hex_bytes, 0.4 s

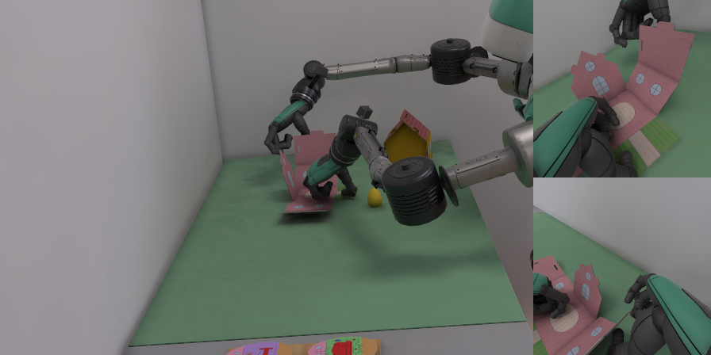R 1 524 2024, 11 88 -47, -95 -4 -30, 26, tips 16 18 107, 16 75 108, 6 43 74, -9 40 66, -21 39 60. L 80 597 1895, 16 93 34, 91 0 -42, 26, tips 17 -18 106, 16 -75 107, 6 -43 75, -10 -40 66, -21 -39 60. Base. Camera 1375, -3 27 96, 99 12 0

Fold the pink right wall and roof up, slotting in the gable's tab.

93C88189294682BA7FBC1800800800800800800800800800800800800800800800800800800800800800BA08008008007FE7F17F9800800800800800800800800800800800800
